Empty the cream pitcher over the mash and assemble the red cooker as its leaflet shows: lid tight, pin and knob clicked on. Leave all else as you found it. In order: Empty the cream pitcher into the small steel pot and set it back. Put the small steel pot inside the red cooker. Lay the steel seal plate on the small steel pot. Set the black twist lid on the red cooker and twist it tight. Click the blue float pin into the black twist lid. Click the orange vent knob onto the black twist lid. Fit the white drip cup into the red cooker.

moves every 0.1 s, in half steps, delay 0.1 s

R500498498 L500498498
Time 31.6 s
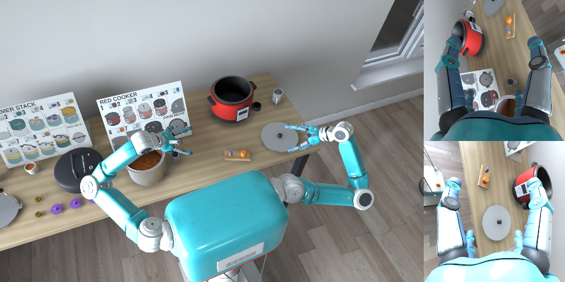C553 R598780460428561532541501591126t500427623i572500623m500572623r428500623e658800397 L472766444556564553558514420126t500573623i573500623m500427623r427500623e390778396

R500494498 L500494498
R500488498e500494502 L500488498e499488496
R500478500e499486504 L500478498e497476493
R500470498e499478504 L500468498e498466491
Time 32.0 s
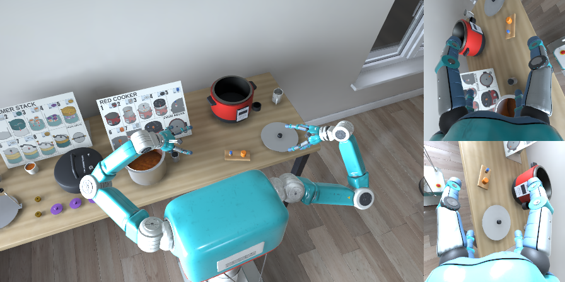C553 R598778460428561532541501591126t500427623i572500623m500572623r428500623e658798398 L472763444556564553558515420126t500573623i573500623m500427623r427500623e390775395

R500462498e500468502 L500462498e498458491
R500454500e502460502 L500454500e498452489
R500446500e503454505 L500446500e500446492
R500442498e503452507 L500442498e501444494
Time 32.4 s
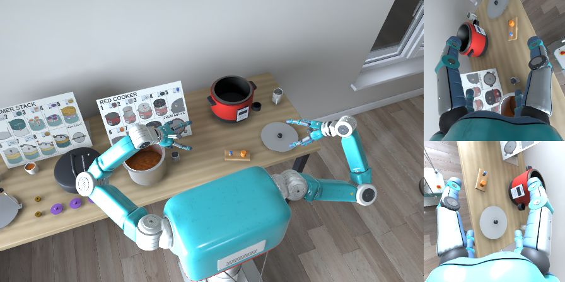C553 R598769459428561532541501591126t500427623i572500623m500572623r428500623e658790399 L472753444556564553558514420126t500573623i573500623m500427623r427500623e390765393

R500446498e501456506 L500446498e501448494
R500452498e500458502 L500454500e499454494
R500452500e502458500 L500454500e499454494
R500452500e502458502 L500452498e499454494
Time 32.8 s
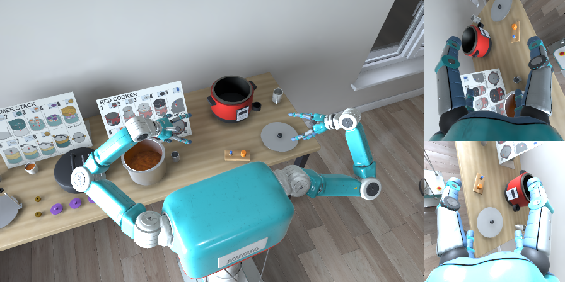C553 R598758459428561532541501591126t500427623i572500623m500572623r428500623e659780400 L472743444556564553558514420126t500573623i573500623m500427623r427500623e390754392

R500458500e500462500 L500456498e499456494
R500458498e500462498 L500456500e499458494
R500454498e500460500 L500454500e501456496
R500452500e500458502 L500454498e501454496
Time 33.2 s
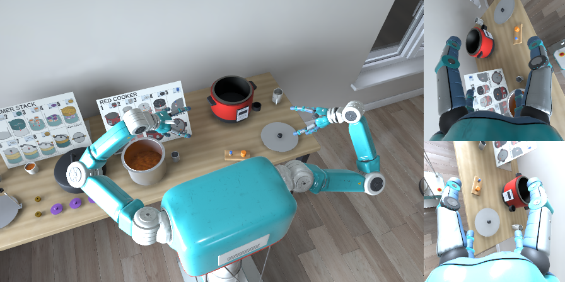C553 R598748459428561532541501591126t500427623i572500623m500572623r428500623e659770400 L472733444556564553558514420126t500573623i573500623m500427623r427500623e390744391

R500454500e500458500 L500454498e499454496
R500454498e500458500 L500454500e499454496
R500454498e500460500 L500454500e499456496
R500452500e500458502 L500452498e500454498
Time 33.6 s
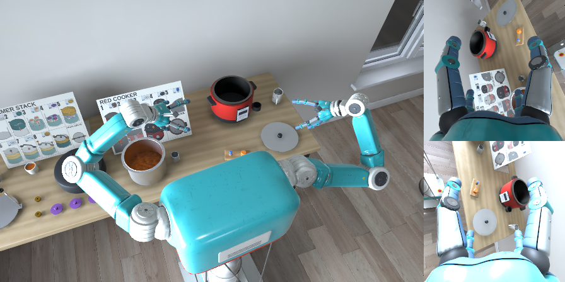C553 R598740459428561532541501591126t500427623i572500623m500572623r428500623e659763400 L472725444556564553558514420126t500573623i573500623m500427623r427500623e390736390

R500454500e500458500 L500454498e499456496
R500454500e500458500 L500456500e499456496
R500452498e500458502 L500454500e498454498
R500452498e500458502 L500452500e500454498
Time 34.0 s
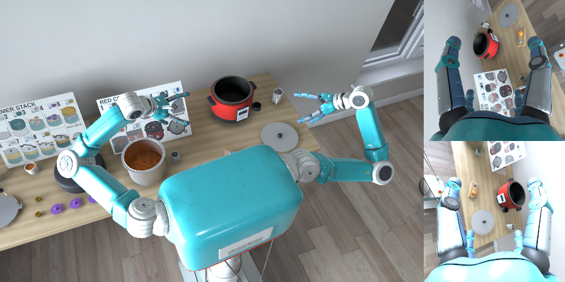C553 R598729459428562532541501591126t500427623i572500623m500572623r428500623e659751401 L472714444556564553558514420126t500573623i573500623m500427623r427500623e390723390

R500454500e500460502 L500452498e500454498
R500456500e500460502 L500454498e498456498
R500460500e498464500 L500460500e498458498
R500468498e497470497 L500468500e497464495
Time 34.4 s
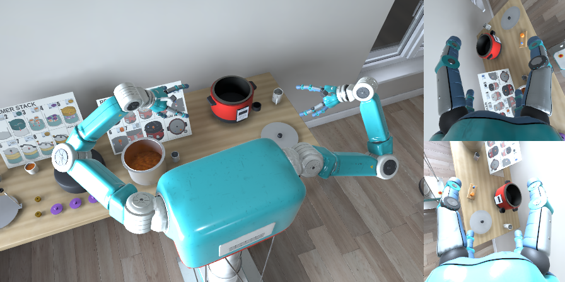C553 R598720460428562532541501591126t500427623i572500623m500572623r428500623e659743402 L472705444556564553558514420126t500573623i573500623m500427623r427500623e390714389

R500476498e497480497 L500478498e497474495
L500488498e498488498
R500494500 Le500498500
hold
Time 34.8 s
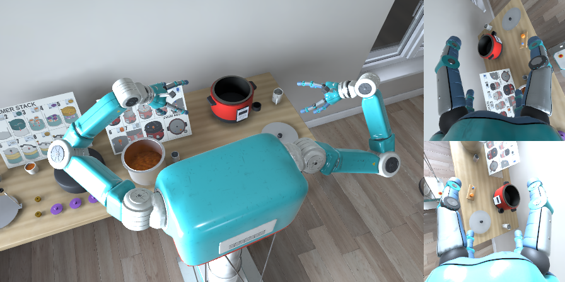C553 R598717460428562532541501591126t500427623i572500623m500572623r428500623e658740401 L472702444556564553558514420126t500573623i573500623m500427623r427500623e390710388

hold
hold
hold
R502498500
R501500506502502500500
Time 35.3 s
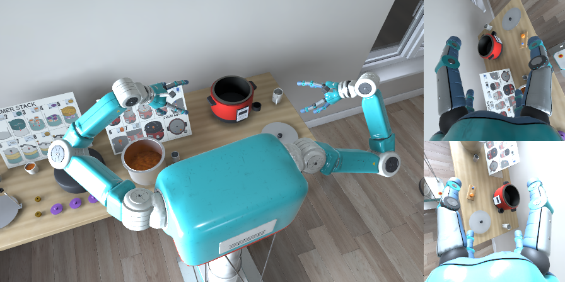C553 R598717460428561532541501591126t500427623i572500623m500572623r428500623e658740401 L472702444556564553558514420126t500573623i573500623m500427623r427500623e390710389

R499502514502506502500
R498502520502508502500
R496506528502512502500e496508507
R496508536503514505500e493514511
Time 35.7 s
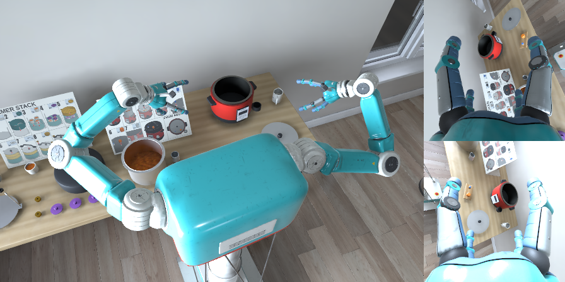C553 R597718464429560537546500589126t500427623i572500623m500572623r428500623e658741402 L472702444556564553558514420126t500573623i573500623m500427623r427500623e390710389

R495510542505516505500e494514509
R495512548507518506500e494514509
R492514554507520506500e493516511
R491514557508520508500e491518512
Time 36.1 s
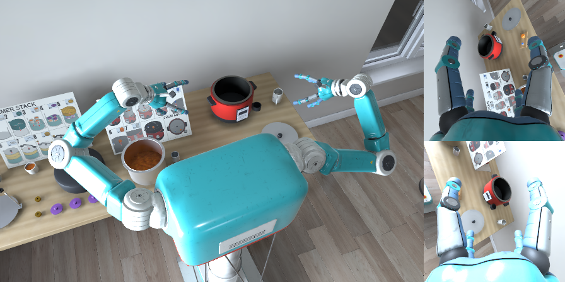C553 R596722475432556548558499582126t500427623i572500623m500572623r428500623e656744405 L472702444556564553558514420126t500573623i573500623m500427623r427500623e390710389

R490514561510522509500e491518510
R490516563515522507500e489520514
R485514564517522506500e488522516
R482514563519520508500
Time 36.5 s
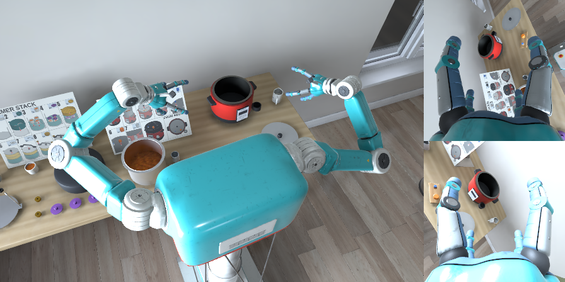C553 R594726490439547564570495571126t500427623i572500623m500572623r428500623e654748408 L472702444556564553558514420126t500573623i573500623m500427623r427500623e390710389

R478512563521518509500
R473508557525516508500e483524519
R464504551527514506500e483522519
R457502546531510507500e481524518
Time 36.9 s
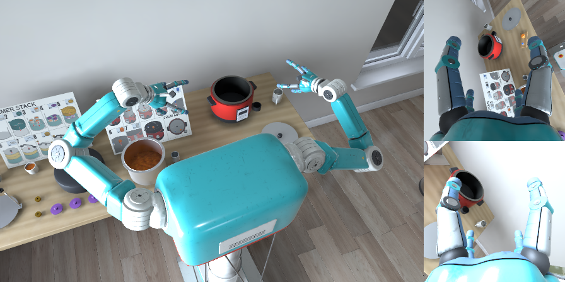C553 R588728503445531578579487560126t500427623i572500623m500572623r428500623e650753412 L472702444556564553558514420126t500573623i573500623m500427623r427500623e390710389

R450494540536506506500e478524524
R443484532541502501500e477524528
R441470526550498495500e474520531
R442454520560496487500e476514534
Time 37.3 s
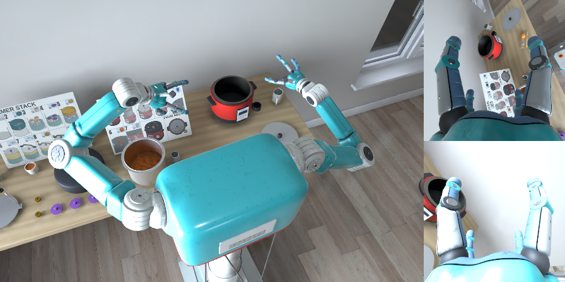C553 R576725511446506584579470553126t500427623i572500623m500572623r428500623e645757419 L472702444556564553558514420126t500573623i573500623m500427623r427500623e390710389

R444444514569496477500e477508538
R441438505575496470500e476504542
R434438493580496465500e476502544
R427444479583496461500e476498544
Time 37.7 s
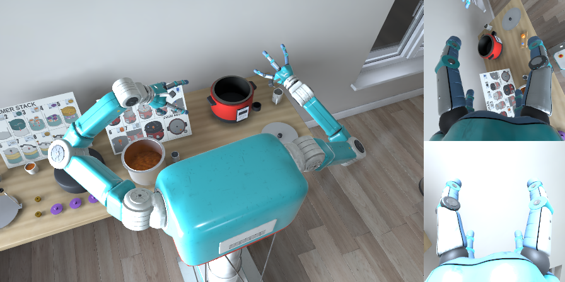C553 R563712513441474576566431528126t500427623i572500623m500572623r428500623e640759428 L472702444556564553558514420126t500573623i573500623m500427623r427500623e390710389

R418452465583494457500
R412466453584492455500
R408482444586490456500
R405500438584488453500
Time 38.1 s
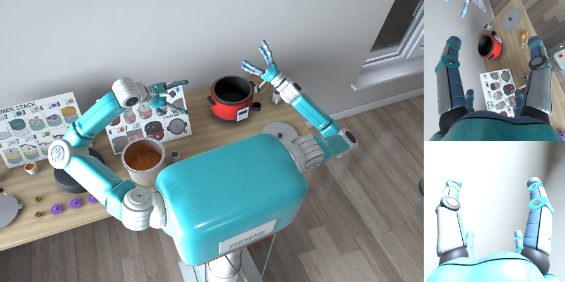C553 R543705504424456548538410479126t500427623i572500623m500572623r428500623e635757437 L472702444556564553558514420126t500573623i573500623m500427623r427500623e390710389

R406518434584486453500e474486541
R409534432585484452500e471490538
R415552432583484449500e473486537
R425566432585482450500e479478536
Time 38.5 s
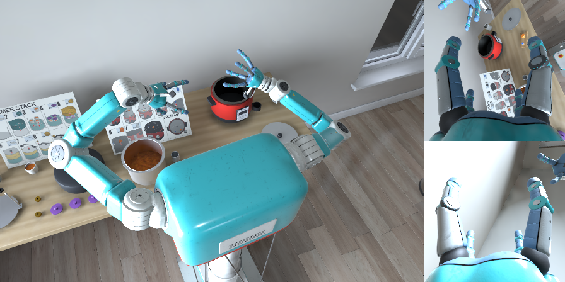C553 R522713489406469513513430430126t500427623i572500623m500572623r428500623e629754446 L472702444556564553558514420126t500573623i573500623m500427623r427500623e390710389

R438576431588476448500e482474535
R454582432590472447500e484468535
R472588440592470445500e487464532
R492590453592468445500e489462528
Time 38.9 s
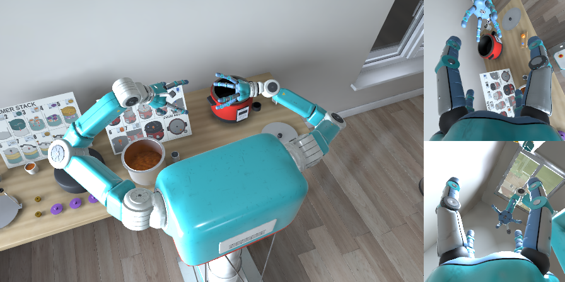C553 R511732474402511485513484402126t500427623i572500623m500572623r428500623e625748453 L472702444556564553558514420126t500573623i573500623m500427623r427500623e390710389

R511588472589468444500e492458527
R527584490584468445500e495462523
R539574507580470446500e495460521
R546562523574472447500e494462519
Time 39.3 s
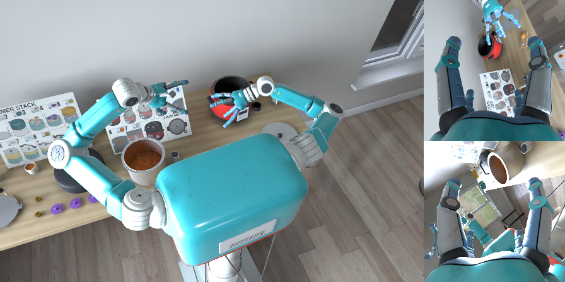C553 R517752471421560485541533415126t500427623i572500623m500572623r428500623e624740458 L472702444556564553558514420126t500573623i573500623m500427623r427500623e390710389

R552546534565476449500e492466517
R554534541558480452500e493466515
R555522545553484455500e497466512
R553510545549486458500e496474509
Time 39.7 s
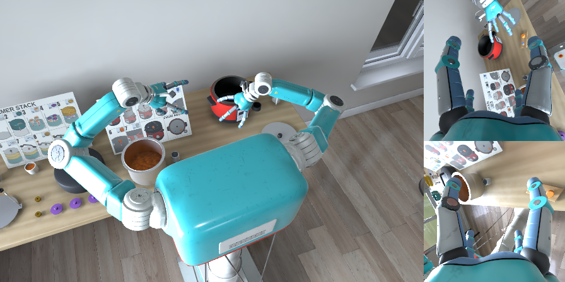C553 R529761480450586507568545442126t500427623i572500623m500572623r428500623e623733461 L472702444556564553558514420126t500573623i573500623m500427623r427500623e390710389

R550502542542488460500e494478509
R545494539535492465500e494476509
R539490536529494470500e501476506
R534488530524496475500e501482504
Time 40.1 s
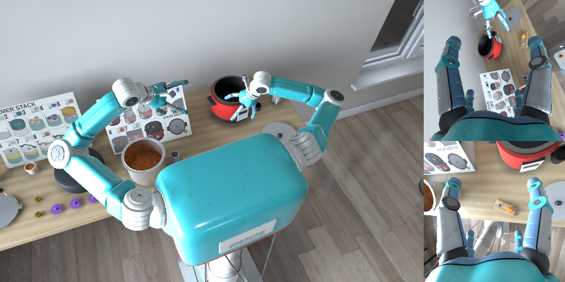C553 R540761490473592528583537459126t500427623i572500623m500572623r428500623e623728462 L472702444556564553558514420126t500573623i573500623m500427623r427500623e390710389

R530488523521498480500e500490502
R523488515516498483500e500494502
R514490509511498488500
R507492506
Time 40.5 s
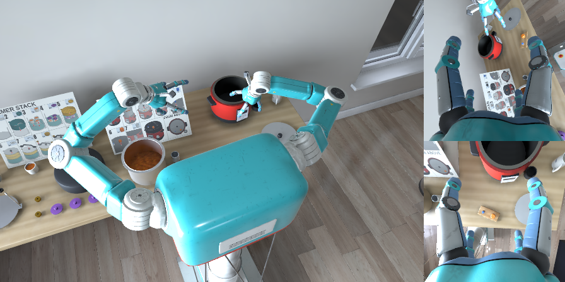C553 R545759494484591539588530465126t500427623i572500623m500572623r428500623e623726463 L472702444556564553558514420126t500573623i573500623m500427623r427500623e390710389

R504496501
hold
hold
hold
hold
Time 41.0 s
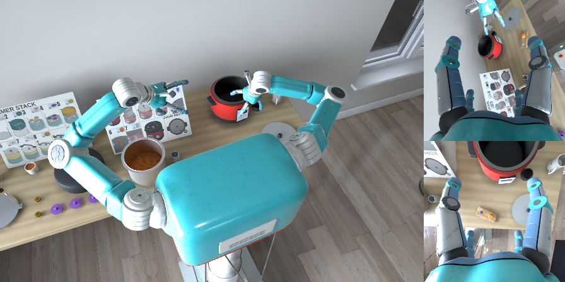C553 R546758494485591539589530465126t500427623i572500623m500572623r428500623e623725463 L472702444556564553558514420126t500573623i573500623m500427623r427500623e390710389

hold
R500496498
hold
hold
R500496498
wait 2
L495502497498496500500
R502498498500500498500 L487506493494490499500
L474514490487480495500
L460524485481472494500
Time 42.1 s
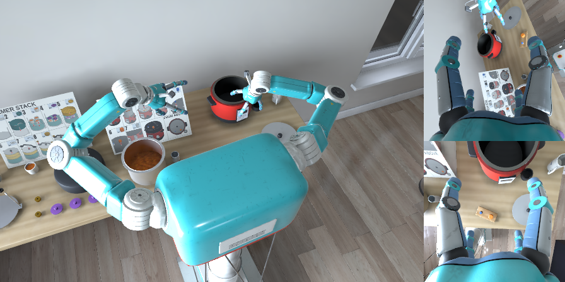C553 R546758494485591539589530465126t500427623i572500623m500572623r428500623e623725463 L470703443554565553562511423126t500573623i573500623m500427623r427500623e388710386

L443534479473462492500
L432542476467454491500
L424548475463446490500
L418552473462442487500
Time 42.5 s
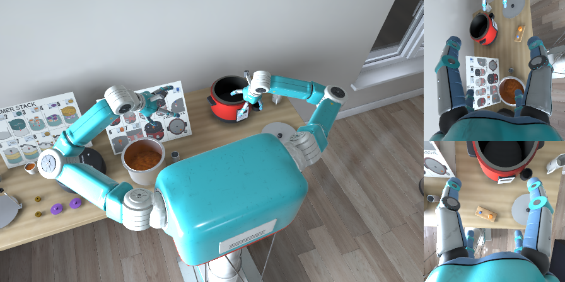C553 R546758494485591539589529465126t500427623i572500623m500572623r428500623e623725463 L456712439542573553583492445126t500573623i573500623m500427623r427500623e382711375

L414552472466438488500
L414554470470436489500
L416554471474434490500
L416552471476434490500
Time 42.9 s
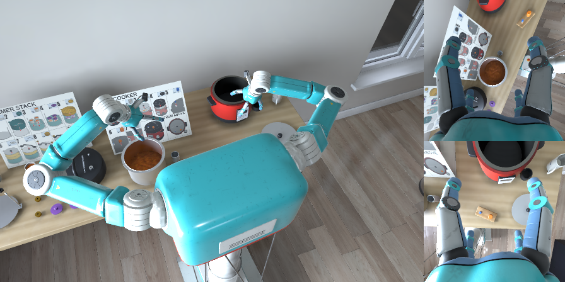C553 R546758494485591539589529465126t500427623i572500623m500572623r428500623e623725463 L437725434525583550597475492126t500573623i573500623m500427623r427500623e377712360

L416552473479432493500
L416552473481432494500
L416552473485430493500
L414554472491428494500
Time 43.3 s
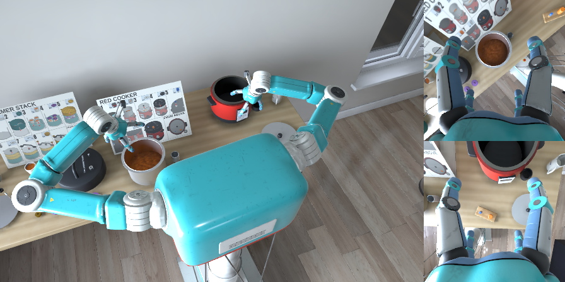C553 R546758494485591539589529465126t500427623i572500623m500572623r428500623e623725463 L419737428506589544585472544126t500573623i573500623m500427623r427500623e375711346

L416554473495428497500
L418552473498430498500
L422550474500434498500
L428548475502438498500
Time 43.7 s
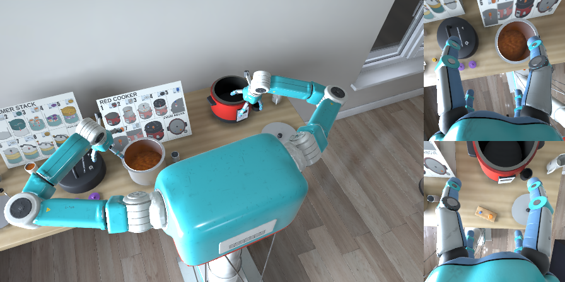C553 R546758494485591539589529465126t500427623i572500623m500572623r428500623e623725463 L400749422487591540550471582126t500573623i573500623m500427623r427500623e375711336

L439538480502448500500
L452528485502458500500
L470518489500472500500
L481510492500484500500
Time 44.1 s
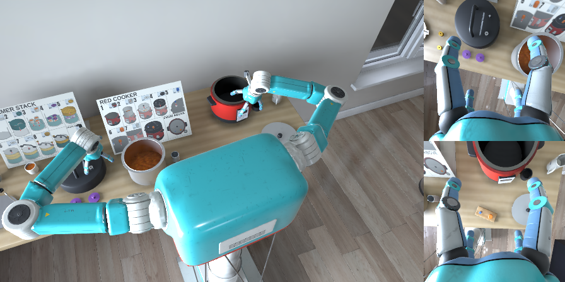C553 R546758494485591539589529465126t500427623i572500623m500572623r428500623e623725463 L387757418474591534517470594126t500573623i573500623m500427623r427500623e375712333

L491502496500492500500
hold
L502498500
hold
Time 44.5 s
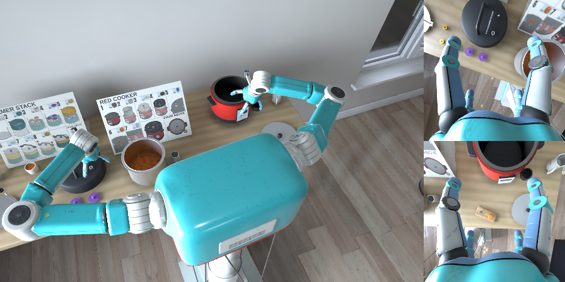C553 R546758494485591539589529465126t500427623i572500623m500572623r428500623e623725463 L385758418473591532512470595126t500573623i573500623m500427623r427500623e375712333

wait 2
L502496498
L502494498
hold
L500496498
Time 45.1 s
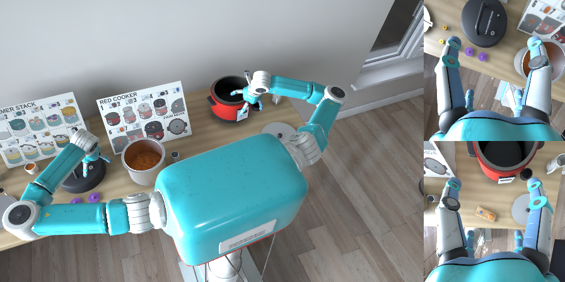C553 R546758494485591539589529465126t500427623i572500623m500572623r428500623e623725463 L385758418473591532512470595126t500573623i573500623m500427623r427500623e375712333

hold
hold
B500500504
B500500515
B500500532
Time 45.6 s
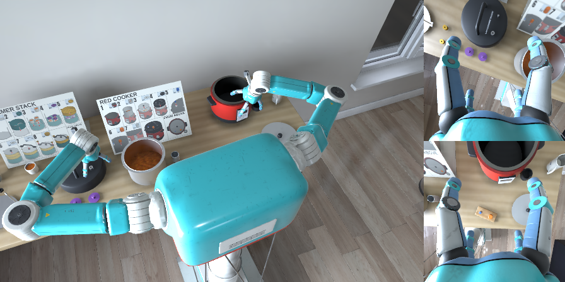C553 R544758495485591539589529466126t500427623i572500623m500572623r428500623e621725464 L385758416472591532511470595126t500573623i573500623m500427623r427500623e376712331

R499496496 L499498494 B500501548
R497496497 B500502559
B500504566
L500498500 B500505570
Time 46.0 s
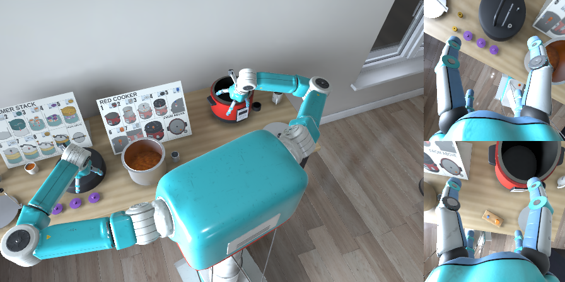C553 R523758497479591536594529481126t500427623i572500623m500572623r428500623e604725480 L379758394467591527496470595126t500573623i573500623m500427623r427500623e384711308

R500498500 B500507568
B500509560
B500510550
B501512537
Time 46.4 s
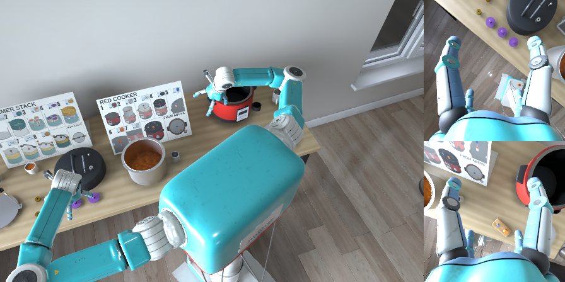C553 R500758497473591532596529497126t500427623i572500623m500572623r428500623e583725494 L377758369463591521479470593126t500573623i573500623m500427623r427500623e397711286

B501513522
R502498500 L500498502 B506515507
R506498499 L502498502 B519515503
R500498500 B533515491
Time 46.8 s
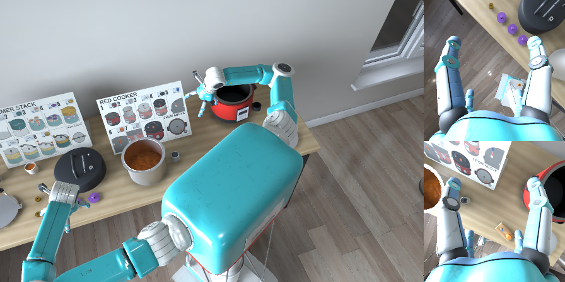C553 R490758496470591530595530505126t500427623i572500623m500572623r428500623e572725500 L376757360461590518472470591126t500573623i573500623m500427623r427500623e401712279

B539513479
B535512477
L504494499 B523512477
hold
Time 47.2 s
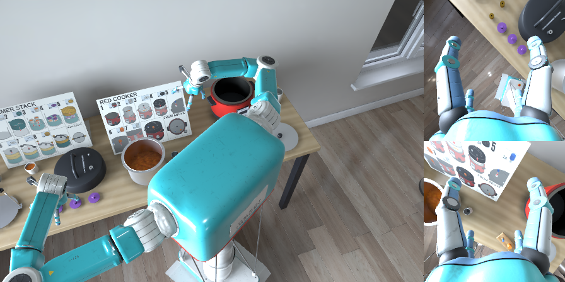C553 R479759507471591530596529504126t500427623i572500623m500572623r428500623e563725508 L364759372462591518473471592126t500573623i573500623m500427623r427500623e390712288

hold
hold
hold
hold
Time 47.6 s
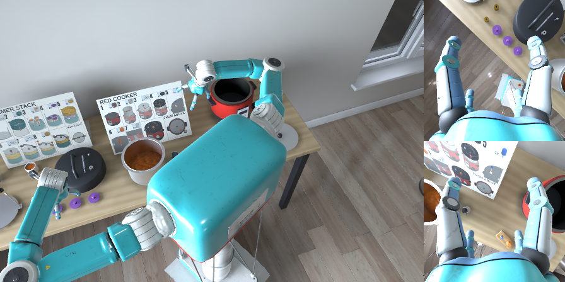C553 R484758506472591531596529501126t500427623i572500623m500572623r428500623e567725506 L365758375463591519475470592126t500573623i573500623m500427623r427500623e387712292

hold
hold
hold
hold
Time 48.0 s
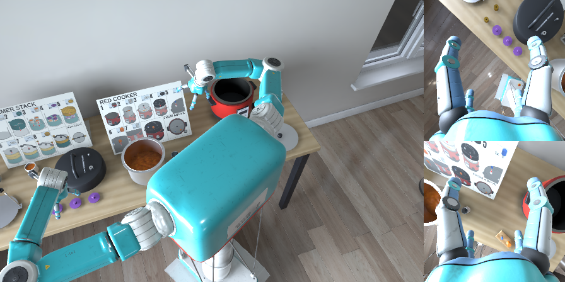C553 R484758506472591531596530501126t500427623i572500623m500572623r428500623e567725506 L365758375462591519475470592126t500573623i573500623m500427623r427500623e387712292

R509500504t500505500i495500500m500495500r505500500 B500500500
R523504509502498498500t500512500i488500500m500488500r512500500
R545508516503494497500t500511500i489500500m500489500r511500500
R558514532505492495500t500509499i490500499m500490499r510500499
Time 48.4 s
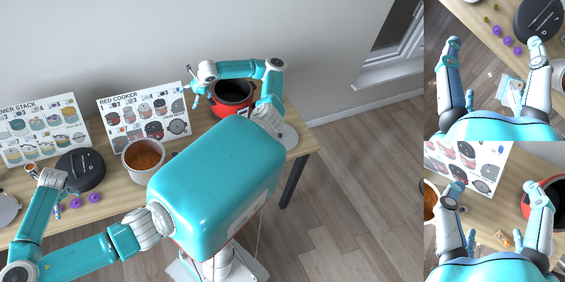C553 R490759508472591532596528503111t500438624i562500624m500562624r438500624e573724505 L365758374462591519476470592126t500573623i573500623m500427623r427500623e388712292

R576522546506490493500t500506500i490500500m500490500r510500500
R595528550506488491500t500505500i490500500m500490500r510500500 L500498498
R607528553508488492500t500505500i495500500m500495500r505500500
R607528553508488492500t500506500i496500500m500496500r504500500
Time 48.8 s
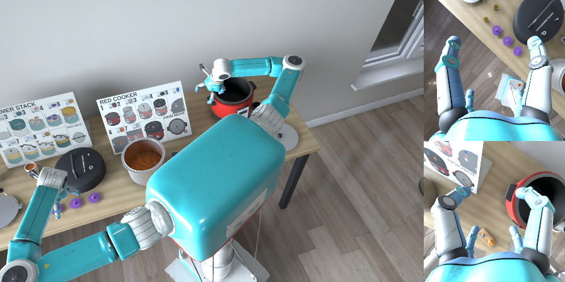C553 R509765519475591534597522513093t500445623i552500623m500552623r448500623e594714497 L365758375463591519476470592126t500573623i573500623m500427623r427500623e387711292

R605530554507488489500t500499500i494500500m500494500r506500500
R604530556507488489500t500509500i480500498m500480498r521500498
R606530557508488492500t500503500i500500499m500501500r500500499
R608530555508488492500i506500500m500506500r494500500
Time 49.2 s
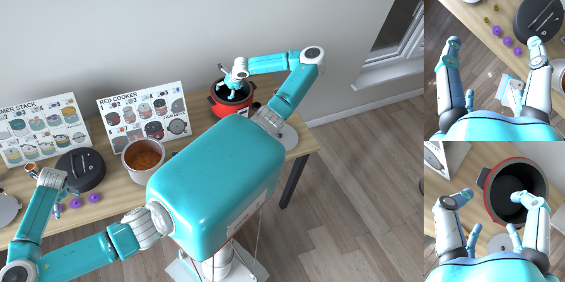C553 R532772531478590537596514523075t500452623i540500623m500540623r460500623e604694486 L365758375463591519476470592126t500573623i573500623m500427623r427500623e387711292

R607530555508488492500
R604530556508488492500
R606530557508488492500
R606530557508488492500
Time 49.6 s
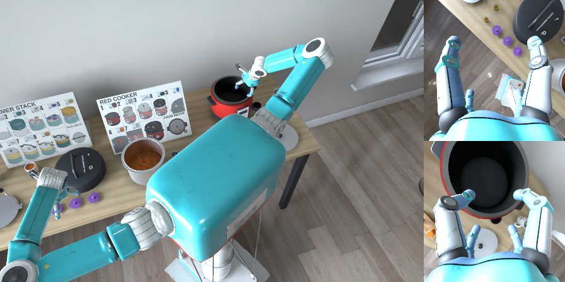C553 R555778544481590540594506532086t500450623i550500623m500550623r451500623e603684482 L365758375463591519476470592126t500573623i573500623m500427623r427500623e387711292

R607532555509488490500
R605536554509488490500
R597552553508488492500
R590568547506488491500 L502498502
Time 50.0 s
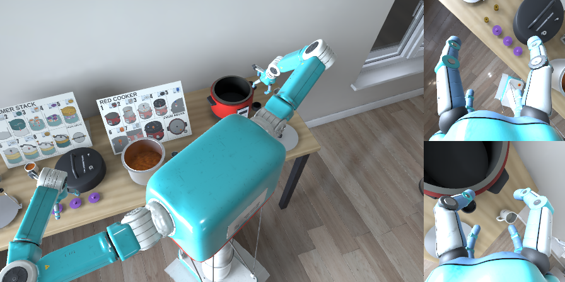C553 R577787555483588544591497541086t500450623i550500623m500550623r450500623e605690483 L365758374463591519476470592126t500573623i573500623m500427623r427500623e387711292

R584578544506490491500
R581576541506490491500
R568566534506492491500
R555550529506492493500e505570507
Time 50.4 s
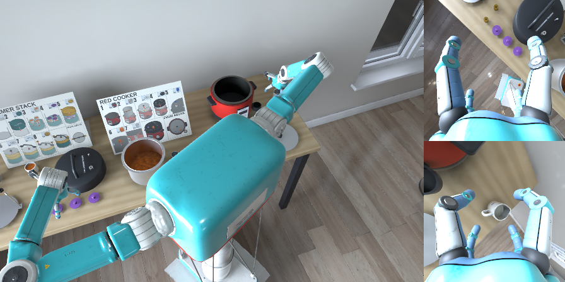C553 R594803564486588546588490546086t500450623i550500623m500550623r450500623e608708486 L365758375463591519476470592126t500573623i573500623m500427623r427500623e387712292

R536534521
R522518513503498497500
R511508505
hold
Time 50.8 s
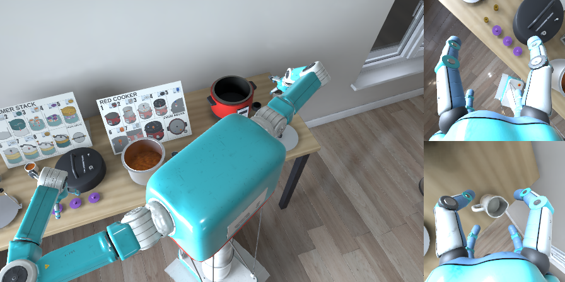C553 R600809567487587547587487548086t500450623i550500623m500550623r450500623e608716487 L365758375462591519476470592126t500573623i573500623m500427623r427500623e387712292

hold
hold
hold
hold
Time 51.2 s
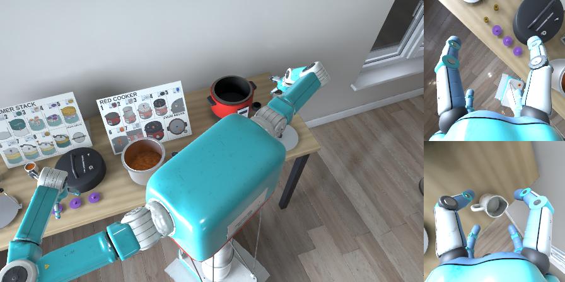C553 R600809567487587547587487548086t500450623i550500623m500550623r450500623e608716487 L365758375463591519475470592126t500573623i573500623m500427623r427500623e387712292

hold
R500496500
hold
hold
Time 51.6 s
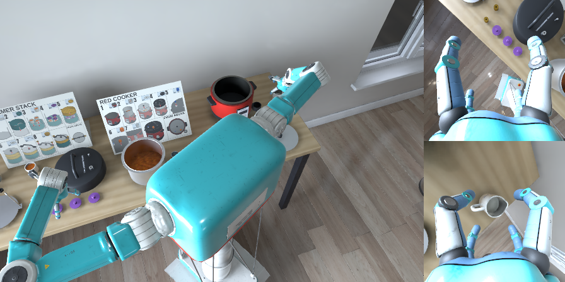C553 R600808567487587547587487548086t500450623i550500623m500550623r450500623e608716487 L365758375462591519475470592126t500573623i573500623m500427623r427500623e387712292

hold
R503506507500494500500
R507514514500492500500
R510528519500490502500
